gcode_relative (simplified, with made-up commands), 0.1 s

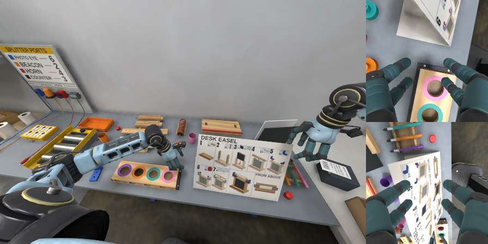R 541 -270 325, 0 0 -100, -99 -11 0, 50, tips 19 -34 131, 19 33 131, -19 33 131, -19 -34 131. L 431 173 142, 18 -37 -91, -91 -42 -1, 50, tips 19 33 131, 19 -33 131, -19 -33 131, -19 33 131. Base. Head 22 41. Camera 132 31 700, 70 27 -66, 37 -93 0

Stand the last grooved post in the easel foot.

T1 G91 G1 X-0.2 Y-0.9 Z-0.1 A0.0 B0.0 C0.0 S56.6
T2 G91 G1 X-0.1 Y-0.8 Z0.2 A0.0 B0.0 C0.0 S49.0
T2 M100 (thumb) 0.0 9.7 0.5
T2 M100 (index) 0.0 -13.8 1.6
T2 M100 (middle) 0.0 -13.8 1.6
T2 M100 (ring) 0.0 13.8 1.6
M100 (base) 0.5 4.3 0.0
